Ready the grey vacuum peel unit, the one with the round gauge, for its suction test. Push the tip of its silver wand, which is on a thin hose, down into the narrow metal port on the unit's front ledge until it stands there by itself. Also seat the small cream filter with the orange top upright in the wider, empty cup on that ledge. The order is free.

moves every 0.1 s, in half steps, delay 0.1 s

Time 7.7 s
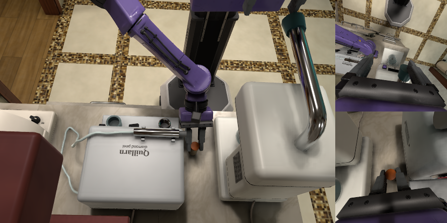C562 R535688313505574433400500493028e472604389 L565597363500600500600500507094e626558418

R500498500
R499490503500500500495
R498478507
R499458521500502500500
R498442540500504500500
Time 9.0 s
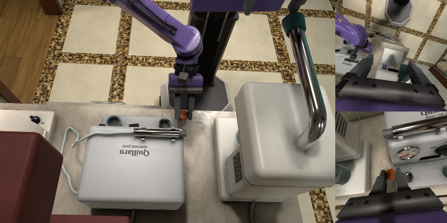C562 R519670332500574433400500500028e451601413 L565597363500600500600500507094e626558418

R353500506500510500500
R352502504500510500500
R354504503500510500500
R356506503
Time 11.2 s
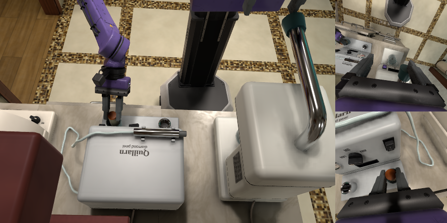C562 R470681333494574433401502511028e442638448 L565597363500600500600500507094e626558418

hold
hold
hold
hold
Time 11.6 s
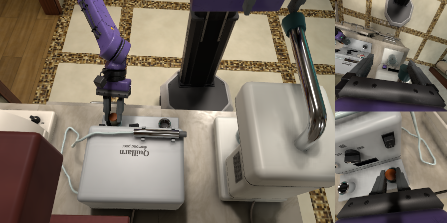C562 R470683333494573432401502510028e442639449 L565597363500600500600500507094e626558418

hold
R501502502500500500516
hold
hold
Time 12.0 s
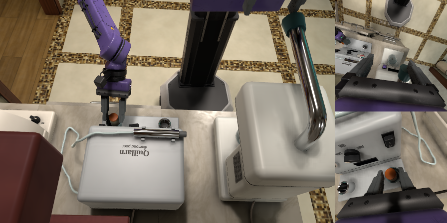C562 R470683334494573432401502511044e442639449 L565597363500600500600500507094e626558418

hold
R501498502500500500508
R501498504
R501490510
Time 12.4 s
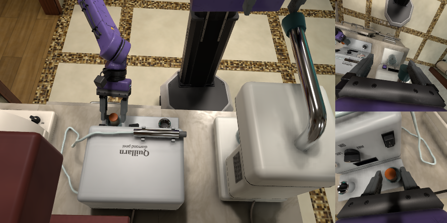C562 R470683334494573432401502510052e442639449 L565597363500600500600500507094e626558418

R502480518
R504462530500498500500
R507444542500496500500
R512428544503488501496
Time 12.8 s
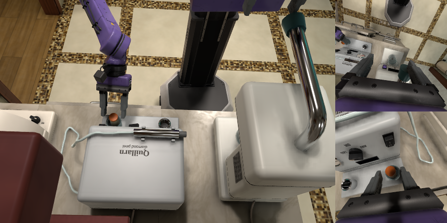C562 R471678338495573432401502510052e443641453 L565597363500600500600500507094e626558418

R519416538503478501500
R525408525503468503500
R530406514503460503500
R533402506503454503496
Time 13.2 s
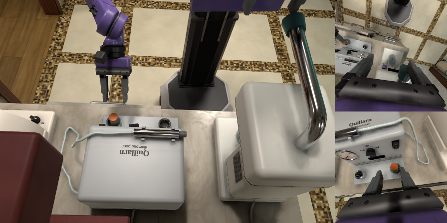C562 R474664343504574433400501495048e444642457 L565597363500600500600500507094e626558418

R535402503503452503500
R534404502503450503500
R534406502501450504500
R534418495503452501500
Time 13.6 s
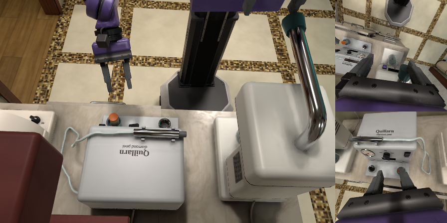C562 R479649343520576438405499469044e442637452 L565597363500600500600500507094e626558418

R533438485503452501500
R531464473503452501500
R530488463503452503500
R530504457501452504500
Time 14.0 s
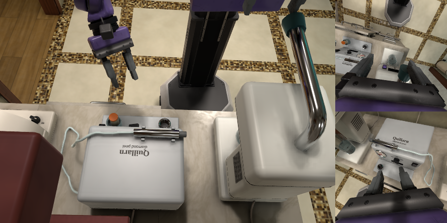C562 R484641340535577447417499444044e440628444 L565597363500600500600500507094e626558418

R531512452501452504500
R531514452501452504500
R531514452503452503500
R529514453503452503500
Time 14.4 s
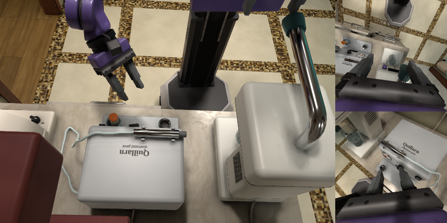C562 R489643333546579459435498424044e441617434 L565597363500600500600500507094e626558418

R529514453503452503500
R529514453501452504500
R529514453501452502500
R527514453501454502500
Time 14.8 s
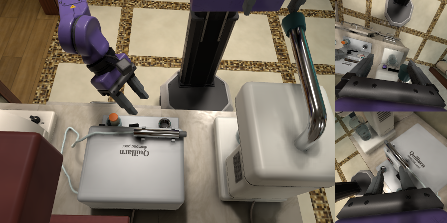C562 R494645325554580474458499409044e446605421 L565597363500600500600500507094e626558418

R526514451501454502500
R527514453501454504500
R525512454501454504500
R523510461501460504500
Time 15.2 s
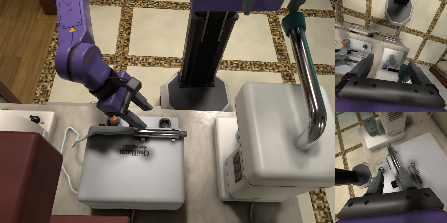C562 R498647317557581490483500401044e456600406 L565597363500600500600500507094e626558418

R518508471501468502500
R513506481501480502500
R506504492500490500500
R501500497500496500500
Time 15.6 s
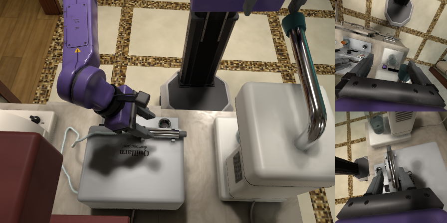C562 R501649313557582499498500400044e463600398 L565597363500600500600500507094e626558418

R500500500
hold
hold
R504504499
R508510499
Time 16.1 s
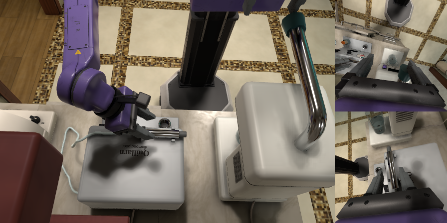C562 R501649313558582499498500400044e463600397 L565597363500600500600500507094e626558418

R515518499
R520526498
R523532494
R524534496
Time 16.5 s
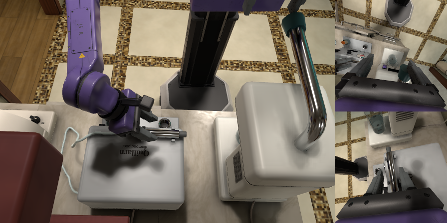C562 R504653312557582499498500400044e464601396 L565597363500600500600500507094e626558418

R522528495
R516520497
hold
hold
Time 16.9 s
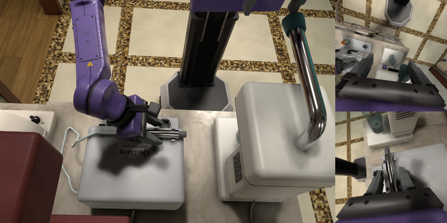C562 R506656312557582499498500400044e464602395 L565597363500600500600500507094e626558418

hold
R500500500500498500466
hold
hold
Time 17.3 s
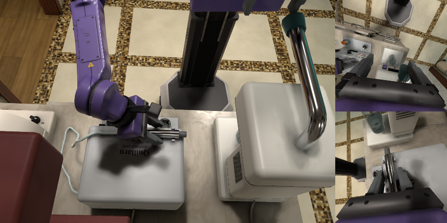C562 R506656312558582499499500400021e465602395 L565597363500600500600500507094e626558418

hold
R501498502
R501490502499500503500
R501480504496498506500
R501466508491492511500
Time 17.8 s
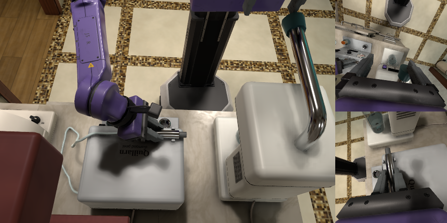C562 R506656312557582499499500400021e465602395 L565597363500600500600500507094e626558418

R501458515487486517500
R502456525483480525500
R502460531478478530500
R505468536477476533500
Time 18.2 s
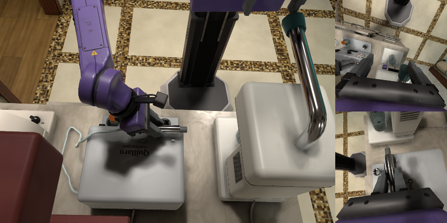C562 R506650314549587497507493401022e463597399 L565597363500600500600500507094e626558418

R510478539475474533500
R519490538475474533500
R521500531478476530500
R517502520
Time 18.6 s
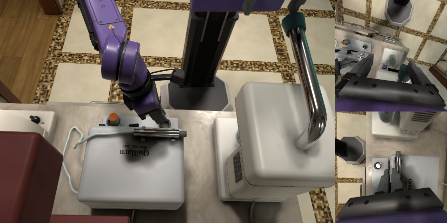C562 R508646320533594490523481404009e460592405 L565597363500600500600500507094e626558418

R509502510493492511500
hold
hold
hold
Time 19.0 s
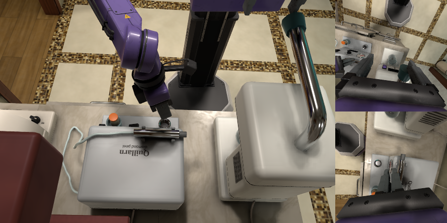C562 R510647322527595487529479407009e460591406 L565597363500600500600500507094e626558418

R497500499503502497507
R494500494506506492515
R489502487510510486500
R483504480515516481507
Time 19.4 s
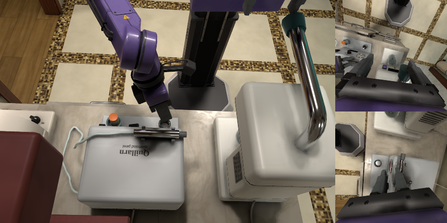C562 R509647322529595488527480406024e460592405 L565597363500600500600500507094e626558418

R480506477517520475500
R477506474519522473507
R477506474520522472500
R477506474520522472504
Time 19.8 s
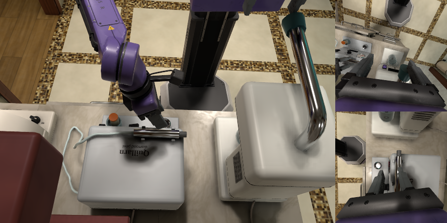C562 R506648318540591493515486402038e461595402 L565597363500600500600500507094e626558418

R477504474520520472500
R479504475517520475500
R482502478514516479500
R487502485510512484500
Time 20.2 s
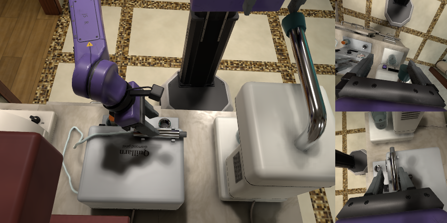C562 R502649314553585498502496400042e463599398 L565597363500600500600500507094e626558418

hold
R497500497503504497500
hold
hold
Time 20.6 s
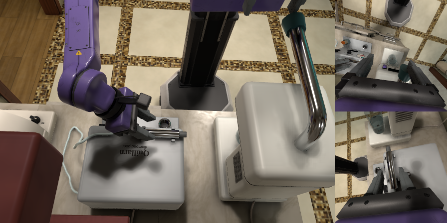C562 R501649312557582498498500400042e464600397 L565597363500600500600500507094e626558418

R500500500500500500500
hold
R503502501
R506506500
R511514501
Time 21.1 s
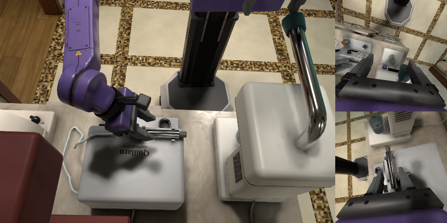C562 R501649312557582499498500400042e464600397 L565597363500600500600500507094e626558418

R516522499
R521530500
R523534499
R523530499500498500500
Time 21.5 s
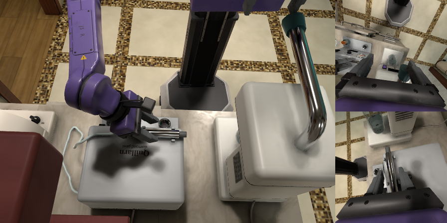C562 R504653312557582499498500400042e464602396 L565597363500600500600500507094e626558418

R519524500
R513516500
hold
hold
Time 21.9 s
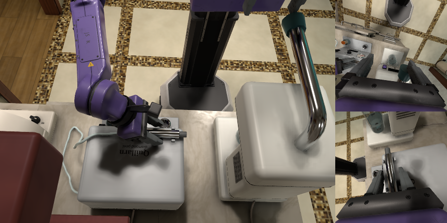C562 R506657312557582499499500400042e464603395 L565597363500600500600500507094e626558418

hold
R500500500500500500468
hold
hold
hold
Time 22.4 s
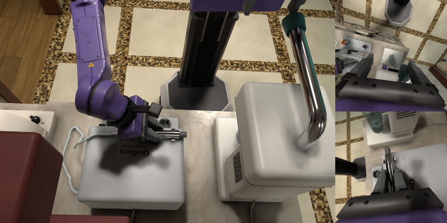C562 R506657312557582499499500400021e464603395 L565597363500600500600500507094e626558418

R501494502
R501486502497498503500
R499474504494494508500
R499462511490490514500
R502456520485484519500
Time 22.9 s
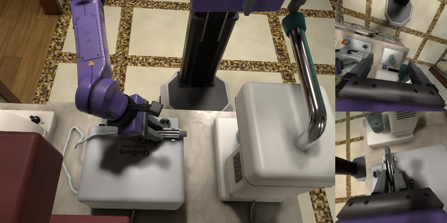C562 R506654312555583499500498400021e464601396 L565597363500600500600500507094e626558418

R501456529480480528500
R505462534476476531500
R508472537475474533500
R514484537475474533500
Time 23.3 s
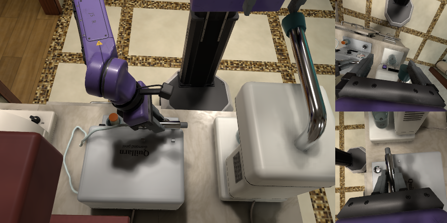C562 R506648317543590494512488401021e461595402 L565597363500600500600500507094e626558418

R522494537476474535500
R528502535476474535500
R532506534476474535500
R532506534475474533500
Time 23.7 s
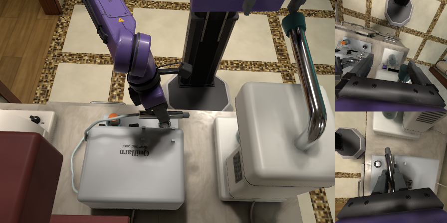C562 R510647323526596486530478407021e459591406 L565597363500600500600500507094e626558418

R533506536475474533500
R532506534475474533500
R532506534475474533500
R531506532476474535500
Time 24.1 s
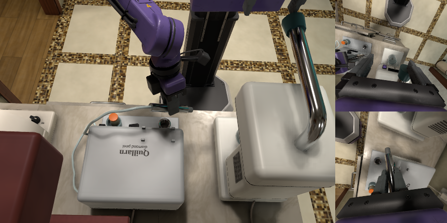C562 R515648328511596475547473416021e459588409 L565597363500600500600500507094e626558418

R531508530476474535500
R527510525476474535500
R519514521475474533500
R516516518475472533500
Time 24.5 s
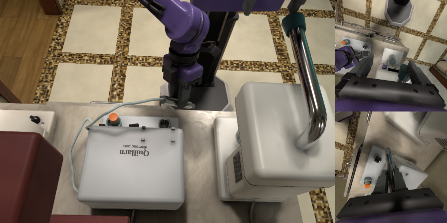C562 R520650333497593462564473428021e462583410 L565597363500600500600500507094e626558418

R513518515473472534500
R513520513473474534500
R514520512473474534500
R510520511475474533500
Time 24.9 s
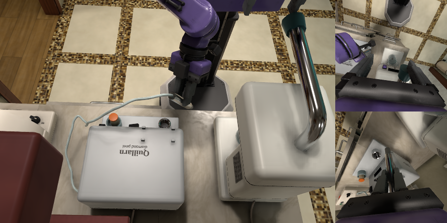C562 R522653335487584448579477443021e465580410 L565597363500600500600500507094e626558418

R503522510476474535500
R486526502476474535500
R467534496476474535500
R450540489475476533500
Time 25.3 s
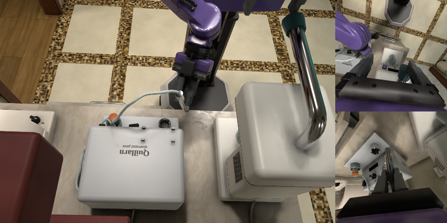C562 R521657336480573434590487458021e469577408 L565597363500600500600500507094e626558418

R441542486476476531500
R448538488481480525500
R461530491487486517500
R478520497491492511500
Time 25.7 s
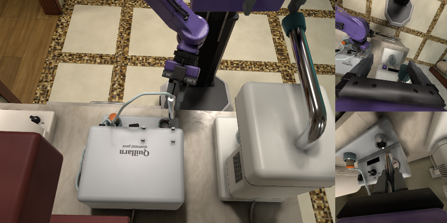C562 R513663334478560423596497471021e468578408 L565597363500600500600500507094e626558418

R489512497
hold
hold
hold
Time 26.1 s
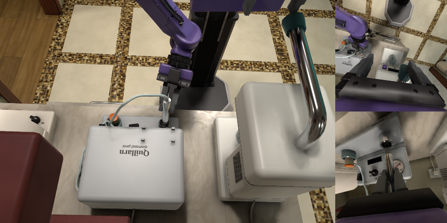C562 R511666333478557421596500473021e468579407 L565597363500600500600500507094e626558418

hold
R500510500
R500522500
R500536500
R500542500499500503500
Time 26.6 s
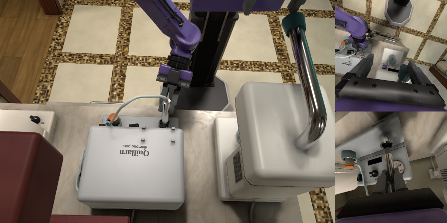C562 R511668333478557421596500473021e469580405 L565597363500600500600500507094e626558418

R500540500
R498530501
R496518499
R494510500
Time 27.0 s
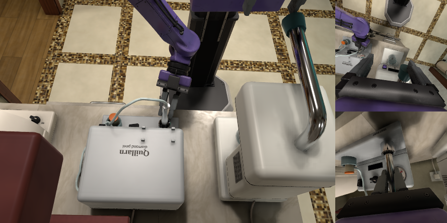C562 R510674333477557421596501473021e471582401 L565597363500600500600500507094e626558418

R494506500
R496506499
hold
hold
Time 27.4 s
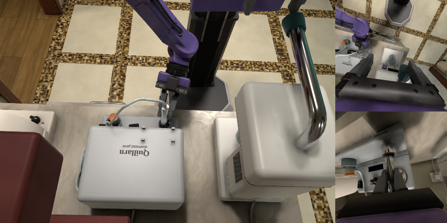C562 R510675333478557421596500473021e470583401 L565597363500600500600500507094e626558418

hold
R500500500500500500500
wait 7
R500500500500500500510
hold
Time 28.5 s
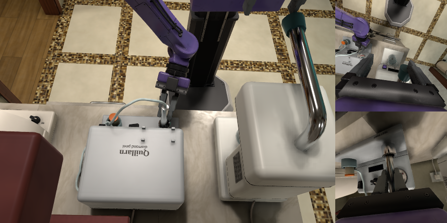C562 R510675333478557421596500473021e470582401 L565597363500600500600500507094e626558418

hold
hold
R500500500500500500523
R501498502
